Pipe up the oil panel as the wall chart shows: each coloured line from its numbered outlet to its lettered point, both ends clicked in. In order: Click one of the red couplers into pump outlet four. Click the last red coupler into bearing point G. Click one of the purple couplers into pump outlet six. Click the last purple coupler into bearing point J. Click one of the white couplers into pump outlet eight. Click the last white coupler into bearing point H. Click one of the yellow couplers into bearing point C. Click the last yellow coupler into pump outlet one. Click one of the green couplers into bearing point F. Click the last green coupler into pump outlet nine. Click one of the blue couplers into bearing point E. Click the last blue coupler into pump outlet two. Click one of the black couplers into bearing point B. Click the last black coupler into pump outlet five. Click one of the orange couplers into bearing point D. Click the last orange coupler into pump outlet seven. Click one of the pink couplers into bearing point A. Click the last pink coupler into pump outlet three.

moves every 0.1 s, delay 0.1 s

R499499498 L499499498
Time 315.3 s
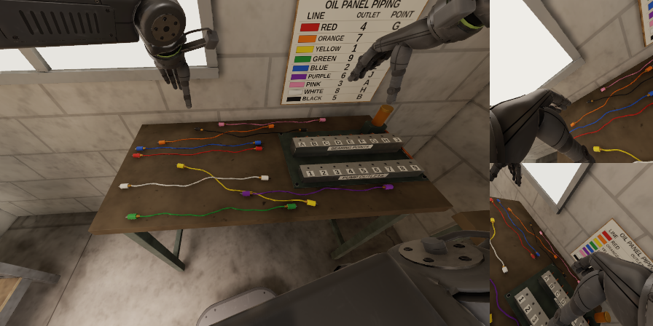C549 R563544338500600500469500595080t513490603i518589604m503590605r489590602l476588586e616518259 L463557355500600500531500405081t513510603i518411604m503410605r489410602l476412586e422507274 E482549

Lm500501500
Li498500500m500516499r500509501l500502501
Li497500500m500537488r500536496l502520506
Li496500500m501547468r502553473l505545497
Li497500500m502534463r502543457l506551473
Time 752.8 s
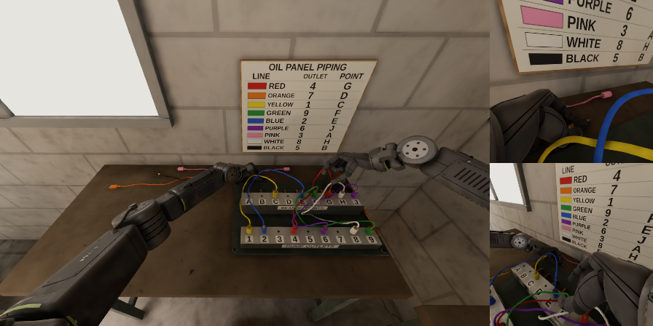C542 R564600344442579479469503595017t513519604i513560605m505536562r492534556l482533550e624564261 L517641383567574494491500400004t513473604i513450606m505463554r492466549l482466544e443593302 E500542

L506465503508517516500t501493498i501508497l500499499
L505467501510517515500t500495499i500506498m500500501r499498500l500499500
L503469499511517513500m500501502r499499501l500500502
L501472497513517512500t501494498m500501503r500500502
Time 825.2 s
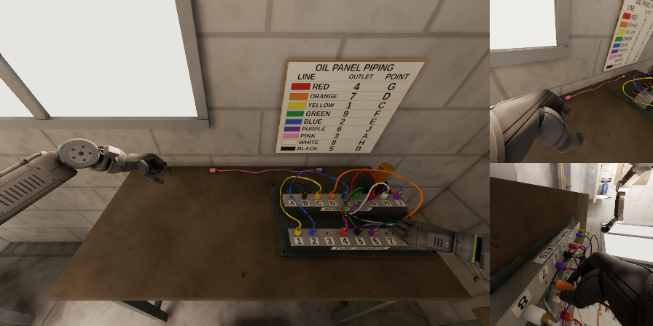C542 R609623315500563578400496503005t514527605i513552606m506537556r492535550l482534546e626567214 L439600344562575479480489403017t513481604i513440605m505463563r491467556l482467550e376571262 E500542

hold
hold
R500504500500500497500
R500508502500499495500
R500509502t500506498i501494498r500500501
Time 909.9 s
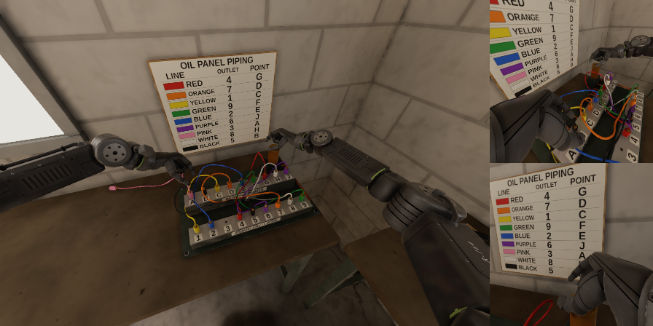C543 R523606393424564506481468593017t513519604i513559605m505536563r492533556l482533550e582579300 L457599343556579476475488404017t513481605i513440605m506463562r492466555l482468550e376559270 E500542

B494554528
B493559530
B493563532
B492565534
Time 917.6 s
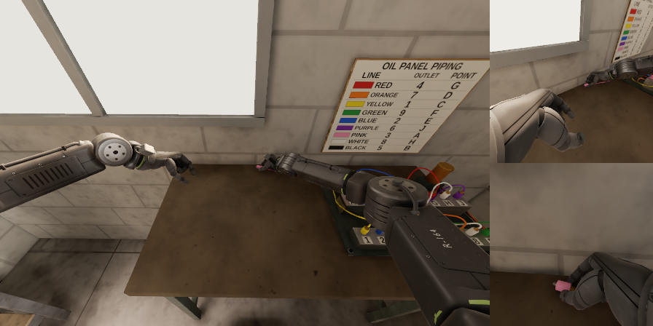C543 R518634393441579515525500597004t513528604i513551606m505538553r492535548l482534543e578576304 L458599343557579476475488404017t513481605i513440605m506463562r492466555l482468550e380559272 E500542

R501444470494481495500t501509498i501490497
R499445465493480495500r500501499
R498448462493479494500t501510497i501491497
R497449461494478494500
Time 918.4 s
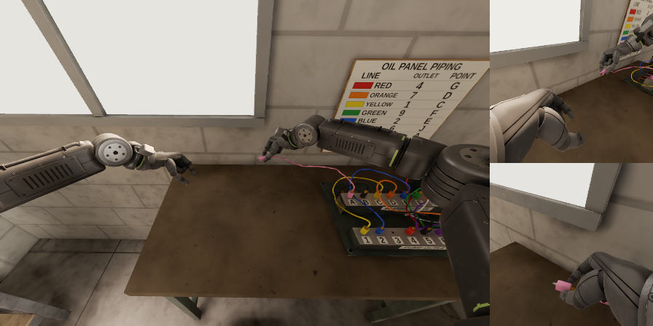C543 R518602370455588482480509598004t513528604i513551605m505538553r492536547l481535543e594554299 L458599343557579476475489404017t513481605i513440605m506463562r492466555l482468550e380559272 E500542

R503456462505479493500
R504458463507479493500
R504464465507479493500
R503472468508479494500
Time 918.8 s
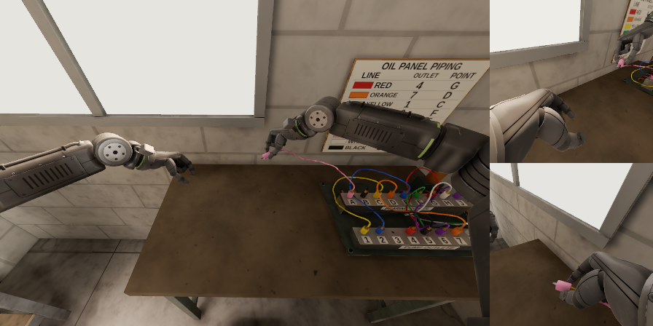C543 R519588358467592480459505591004t513528604i513551605m505538553r492536547l481535543e600548294 L458599343557579476475489404017t513481605i513440605m506463562r492466555l482468550e380559272 E500542

R502487474507480494500
R502499480506481495500
R501505487504487496500
Rt501506498i501494498r500500501
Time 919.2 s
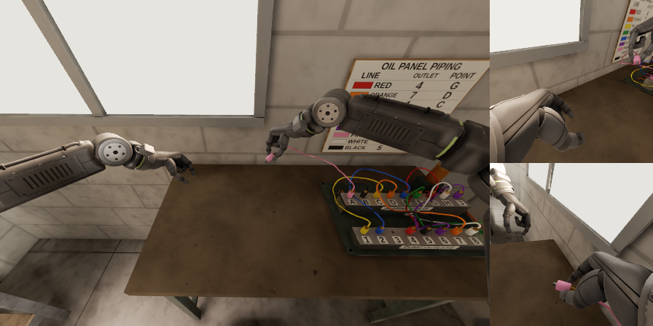C542 R520586351476595481442502581004t513528604i513551605m505538553r492536547l481535543e602547293 L458599343557579476475489404017t513481605i513440605m506463562r492466555l482468550e380559272 E500542

Rt501504499i501496499m500500502r500500502l501499501
R501499498500499500500m500499503r500499502l501499502
R501499499m500499503r500499502
Rr500499502l500500502
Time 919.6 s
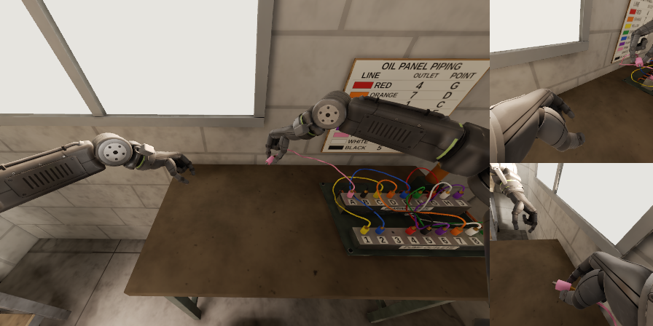C543 R520586350478596481439502579005t514527605i513552606m505537555r492535549l482534545e602548292 L458599343557579476475489404017t513481605i513440605m506463562r492466555l482468550e380559272 E500542

hold
B500497500
B499489500
B497477500
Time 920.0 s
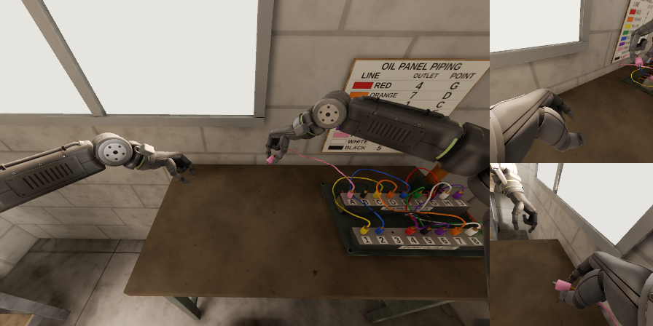C543 R521586351479596481439502579004t514527605i513552606m505537556r492535550l482534546e604548292 L458599343557579476475489404017t513481605i513440605m506463562r492466555l482468550e382559272 E500542

B495466500
B494455499
B493447499
B492440499
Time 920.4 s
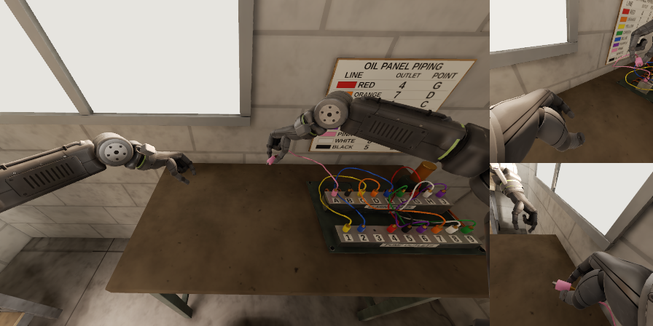C543 R521586350478596481439502579004t514527605i513552606m505537556r492535550l482534546e603548292 L458599343556579476475489404017t513481605i513440605m506463562r492466555l482468550e381559272 E500542

B491436499
B491435499
B492436499
B492438499
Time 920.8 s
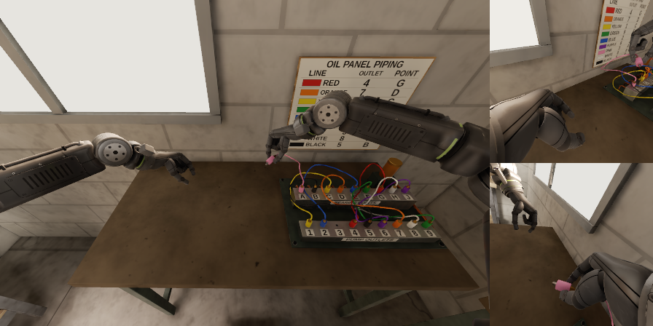C542 R520586351478596481439502579004t514527605i513552606m505537556r492535550l482534546e602548293 L458599343556579476475489404017t513481605i513440605m506463562r492466555l482468550e380559272 E500542

B493443499
B494451499
B495460499
B496471500
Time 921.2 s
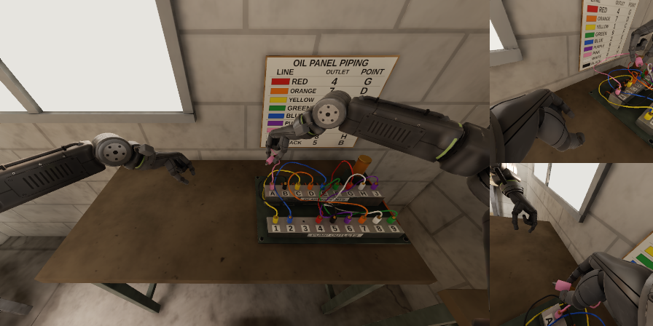C543 R520586351478596481439501579004t514527605i513552606m505537556r492535550l482534546e601548293 L457599343556579476475488404017t513481605i513440605m506463562r492466555l482468550e379559272 E500542

B497483500
hold
hold
hold
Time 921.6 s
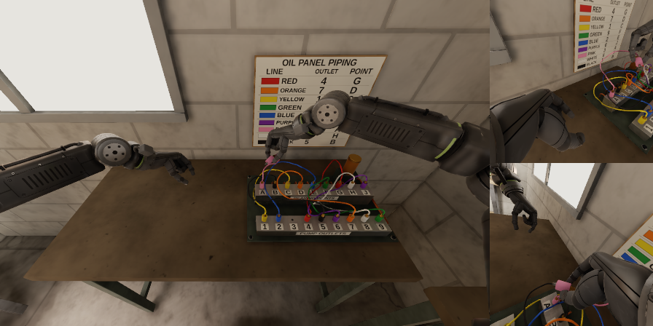C542 R520586351478596481439502579004t514527605i513552606m505537556r492535550l482534546e601548293 L457599343556579476475489404017t513481605i513440605m506463562r492466555l482468550e380559272 E500542

hold
hold
hold
hold
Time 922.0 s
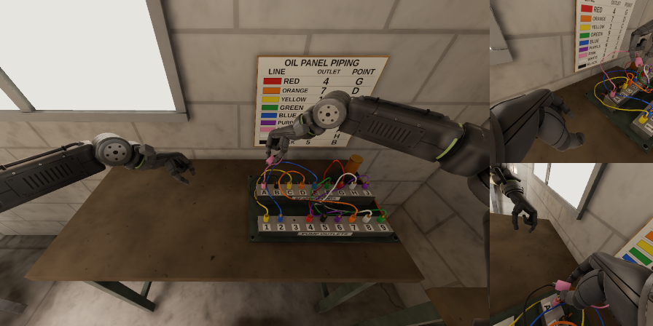C543 R520586351478596481439502579004t514527605i513552606m505537556r492535550l482534546e602548292 L458599343556579476475489404017t513481605i513440605m506463562r492466555l482468550e380559272 E500542

hold
hold
R500500499504494497500
R501500498507487495500
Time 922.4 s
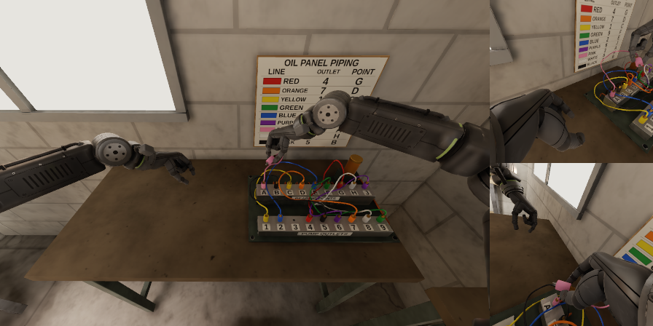C543 R520586351479596481438502578004t514527605i513552606m505537556r492535550l482534546e602548292 L458599343557579476475489404017t513481605i513440605m506463562r492466555l482468550e380559272 E500542

R501502497510482494500
R502503497511480495500
R502504497511480496500
R503504497512479498500
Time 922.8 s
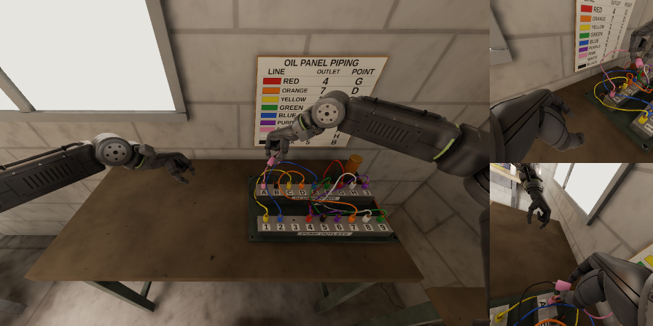C543 R521587350488599490422497563004t514527605i513552606m505537556r492535550l482534546e602550293 L458599343557579476475489404017t513481605i513440605m506463562r492466555l482468550e380559272 E500542

R504505497512479499500
R505506496512479501500
R506506496511479502500
R506507496511479503500
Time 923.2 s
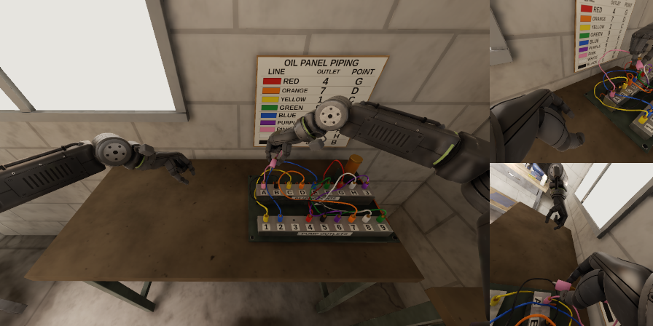C543 R522589350490599499411491544004t514527605i513552606m505537556r492535550l482534546e603553292 L458599343557579476475489404017t513481605i513440605m506463562r492466555l482468550e380559272 E500542

R507507496511479503500e505513496
R507508496511479504500e505514495
R509509493511480504500e506514494
R509509491512480504500e507516492
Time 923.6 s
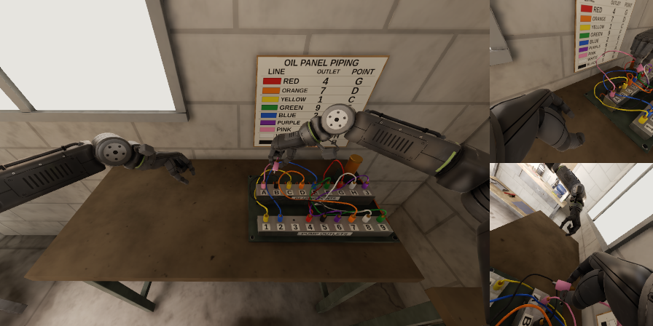C543 R524592349484598510403483517004t514527605i513552606m505537556r492535550l482534546e606559290 L458599343557579476475489404017t513481605i513440605m506463562r492466555l482468550e380559272 E500542

R511510487513481503500e510514489
R513511484515482502500
R514512479516483501500
R516513475518484501500
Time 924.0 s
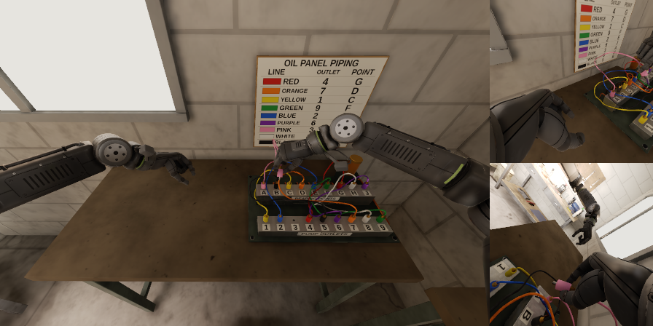C543 R528596345478595522402479493004t514527605i513552606m505537556r492535550l482534546e610563285 L458599343557579476475489404017t513481605i513440605m506463562r492466555l482468550e380559272 E500542

R517514470519487500500
R518514466521489499500
R518516464522491498500
R518518464522492498500t501506498i500494498m500500501
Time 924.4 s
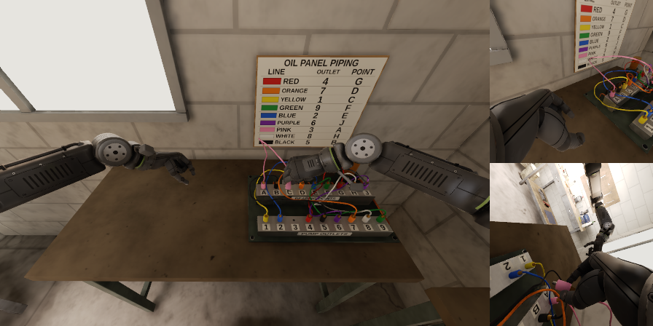C543 R534601335474588541405484475004t514527605i513552606m505537556r492535550l482534546e618566273 L458599343557579476475489404017t513481605i513440605m506463562r492466555l482468550e380559272 E500542

R518521468522492498500t501507498i500493498
R517526472521491499500t502508498m500500499r500501499l500500499
R515532479520490501500t501505499i501496499
R512537485518489502500m500501500
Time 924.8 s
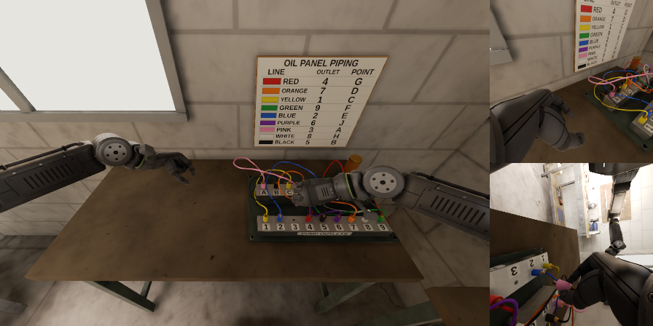C542 R539607327471577557407492464004t515528604i513552606m505537556r492535550l482534545e623566262 L458599344557579476475489404017t513481605i513440605m506463562r492466555l482468550e380559273 E500542

R509536492515490503500t500504499i501495499m500500501r500500501l501500500
R506532498512491503500l501500501
R504525501508493502500
R502518502505495502500
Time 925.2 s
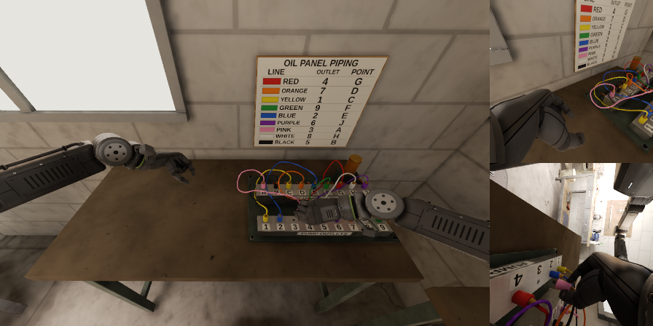C542 R541620325461565566412496452004t515527605i513552606m505537557r492535551l482534546e625571256 L458599344556579476475489404017t513481605i513440605m506463562r492466555l482468550e380559273 E500542

R500510501
R500505500
hold
hold
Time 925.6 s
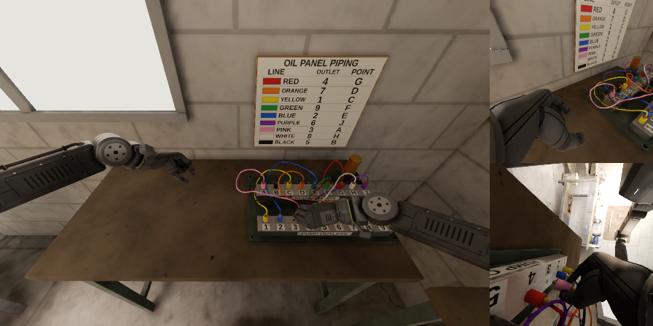C542 R541622326459563566414496450004t515527605i513552606m505537557r492535551l482534546e624572256 L458599344556579476475489404017t513481605i513440605m506463562r492466555l482468550e380559273 E500542

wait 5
R499499500
hold
hold
hold
R498502500501500499500e499498505
R496504501502499498500t499505499i500494498
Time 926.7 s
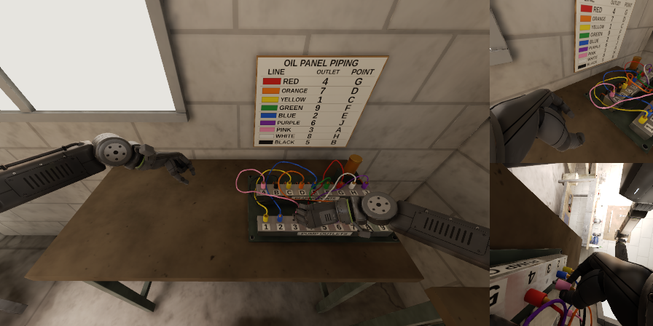C542 R541622326459563566414496450004t515527605i513552606m505537557r492535551l482534546e624572257 L458599344556579476475489404017t513481605i513440605m506463562r492466555l482468550e380559272 E500542

R495506502502499497500
R495507502502500497500i501494498
R496507502t500506498r500500499
R498506501
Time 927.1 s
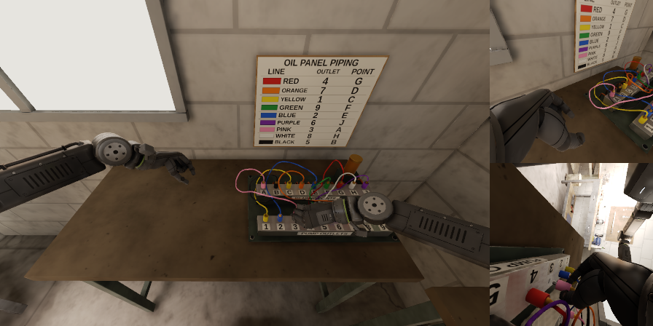C542 R540624327460563567414500449004t514527605i513551605m505537557r492535551l482534546e623572259 L458599344556579476475489404017t513481605i513440605m506463562r492466555l482468550e380559272 E500542

R499505500
R499504499499500499500
R499502499494500496500
R499500499489500493500
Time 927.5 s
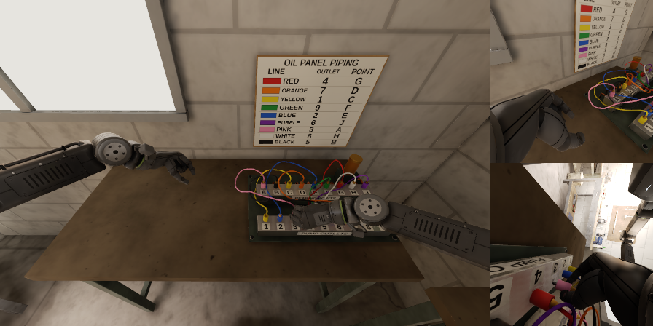C542 R539626328461563567414500450004t513527604i513552605m505537557r492535550l482534546e623573260 L458599344556579476475489404017t513481605i513440605m506463562r492466555l482468550e380559273 E500542

R500498500485500491500
R500498500483500490500
R500497500482500489500
R500498500481500489500
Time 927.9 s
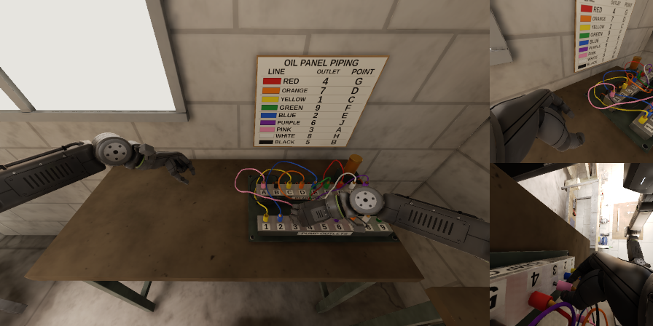C542 R539626327468577555414500449004t513527604i513552605m505537557r492535550l482534546e621571266 L458599344556579476475489404017t513481605i513440605m506464562r492466555l482468550e380559273 E500542

R500498500482500489500
R500498501482501489500
R499498501482501489500
R499498501483501489500
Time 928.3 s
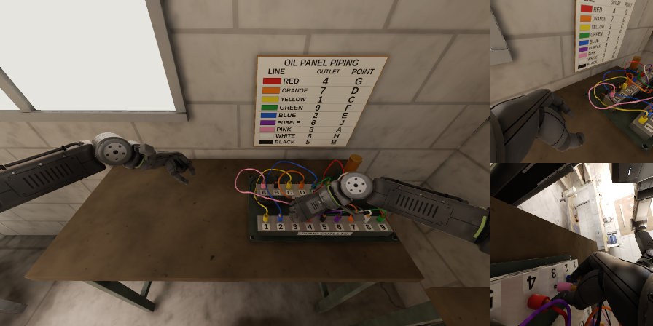C542 R540626327479590537414501449004t513527604i513552605m505537557r492535550l482534546e617571274 L458599344556579476475489404017t513481605i513440605m506463562r492466555l482468550e380559272 E500542

R499499501488500492500
R500499500
hold
R501499498499500500500
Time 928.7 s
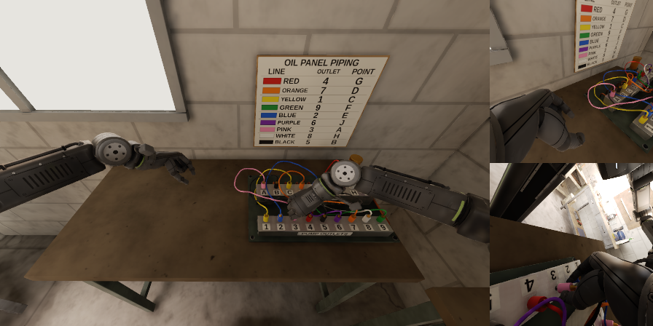C543 R539626327487596525414501450004t513527604i513552605m505537557r492535550l482534546e615570278 L458599343557579476475489404017t513481605i513440605m506463562r492466555l482468550e380559272 E500542

hold
hold
hold
Rt501508498i501491497m500500499l500500499
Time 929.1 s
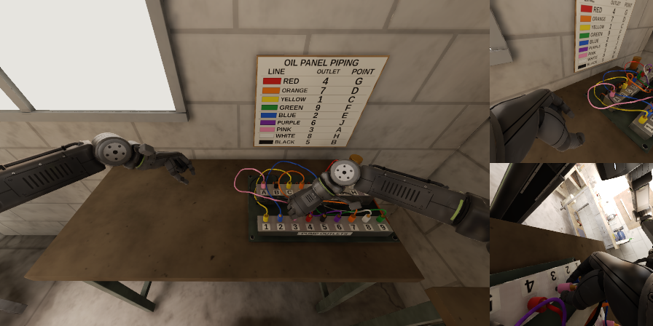C543 R540626327487596524414501449004t513527604i513552605m505537557r492535550l482534546e614570278 L458599343556579476475489404017t513481605i513440605m506463562r492466555l482468550e380559272 E500542

R501500498500500501500t501509498i501490497m500500498r499500498l500500498
R501501498
R501502498t501509497m500500498
R501504499t502511497i502489497m500501498r500501499l500501499
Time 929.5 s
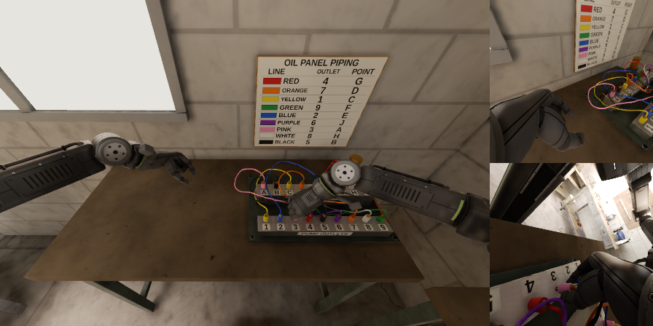C542 R540626327486596524414500450004t512527604i513551605m506537555r491535548l482534544e614571278 L458599343556579476475489404017t513481605i513440605m506463562r492466555l482468550e380559272 E500542

R501505499t502513496i502487496r500501499
R502506499t503515495i503485494
R502506499t503517494i503483493l500500499
Rt503519493i503481492
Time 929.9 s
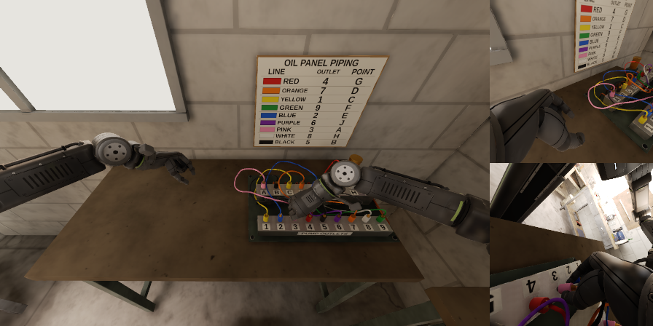C542 R540627327486596524414500450004t511528604i513551605m506538553r491536547l482535543e615571278 L458599344557579476475489404017t513481605i513440605m506463562r492466555l482468550e380559273 E500542

R502505500t504521492i504479491
hold
Ri504480492
hold
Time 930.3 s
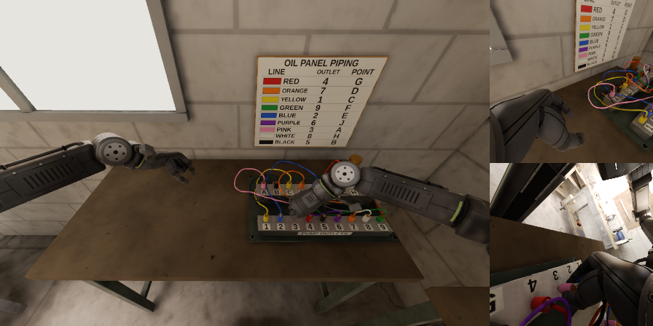C542 R540627327486596524414500450003t510528604i513551605m506538553r491536547l481535543e615571278 L458599344557579476475489404017t513481605i513440605m506463562r492466555l482468550e380559273 E500542

hold
R502505498t505524490i505476489
R503507497t505525489i505475488
R503508497i505474488
